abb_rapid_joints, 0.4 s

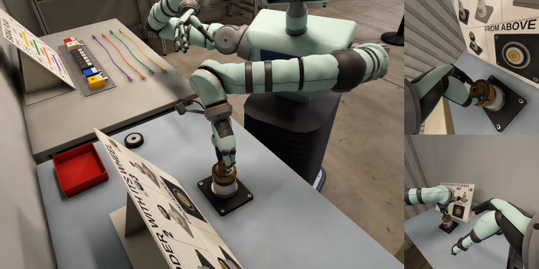R joints 41 92 36 141 -107 85 -103, 392 -187 270, 24 75 -62, 97 -22 10, 81, tips 13 -10 103, 18 89 104, 3 90 105. L joints 128 29 -92 68 129 -130 164, 629 35 103, 0 1 -100, -56 -83 -1, 13, tips 14 -21 104, 13 -57 105, 6 -38 53. Torso joints 119. Base. Camera 1042 286 619, -61 -45 -65, -55 83 -6
T_ROB_R: MoveAbsJ [40.7,91.9,36.1,141.4,-107.3,85.4,-102.9], vmax, fine, tool0;
T_ROB_R: g_MoveTo 80.6;
T_ROB_R: Set_thumb [12.6,-10.3,103.3];
T_ROB_R: Set_index [17.8,89.0,104.3];
T_ROB_R: Set_middle [3.4,89.6,105.3];
T_ROB_L: MoveAbsJ [127.7,28.6,-91.6,67.7,129.3,-129.7,163.5], vmax, fine, tool0;
T_ROB_L: g_MoveTo 13.4;
T_ROB_L: Set_thumb [13.8,-21.4,104.1];
T_ROB_L: Set_index [13.0,-57.3,105.1];
T_ROB_L: Set_middle [5.6,-37.6,53.1];
Set_torso [118.6];
Set_base [0.0,0.0,0.0];

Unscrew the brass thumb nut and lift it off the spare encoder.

T_ROB_R: MoveAbsJ [40.5,91.7,36.1,141.4,-107.5,85.5,-103.1], vmax, fine, tool0;
T_ROB_L: MoveAbsJ [115.2,39.8,-73.2,86.3,103.7,-116.2,127.4], vmax, fine, tool0;
T_ROB_L: g_MoveTo 17.3;
T_ROB_L: Set_thumb [13.3,-18.3,104.1];
T_ROB_L: Set_index [12.6,-60.1,105.2];
T_ROB_L: Set_middle [5.6,-37.1,53.3];
